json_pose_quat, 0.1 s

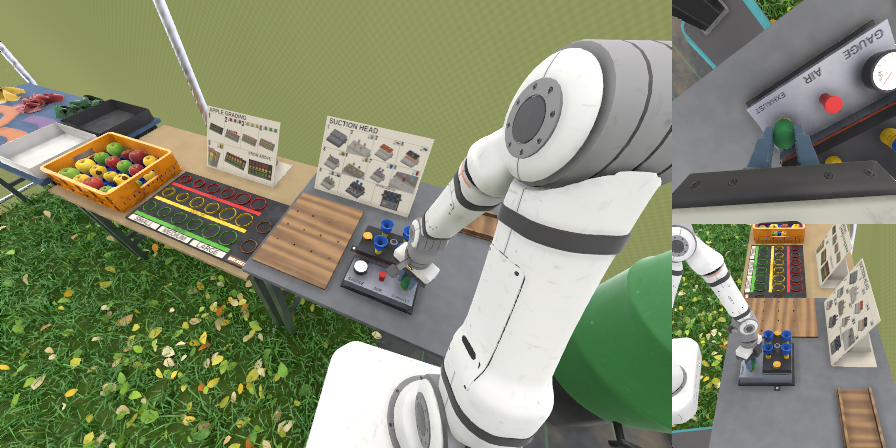R 375 73 84, 0 0 -100, 56 83 0, 25. Base. Camera -3 172 737, 62 19 -76, 29 -96 0
{"arm": {"position": [0.375, 0.073, 0.084], "rotation": [0.000, -0.295, -0.955, 0.001], "gripper": 0.025}, "base": [0.000, 0.000, 0.000]}

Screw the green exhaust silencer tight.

{"arm": {"rotation": [0.000, -0.517, -0.856, 0.001], "gripper": 0.000}}
